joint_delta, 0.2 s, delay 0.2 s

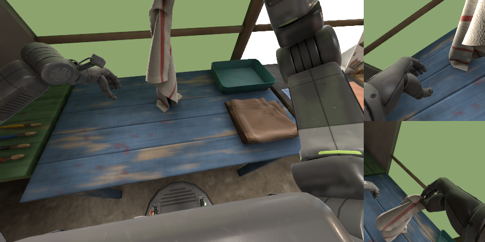R joints 100 22 -48 86 67 -84 33, 562 -30 1251, 21 28 -94, 85 41 32, 0, tips 17 46 122, 20 60 126, 4 55 124, -12 51 121, -28 53 109. L joints 80 56 -67 111 64 -71 54, 524 206 976, 0 -19 -98, -100 6 -1, 51, tips 15 -14 124, 21 -80 125, 4 -80 126, -12 -80 122, -28 -82 109. Torso joints 259. Base. Head -8 52. Camera 101 -9 1336, 55 -9 -83, -14 -99 1

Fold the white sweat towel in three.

R475540494538499481496500t504531481i499474488m501491495r500500500l500500500 L490480481511452480530499t500499500i500500500m500500500r500500500l500501500 B500500500 E499500
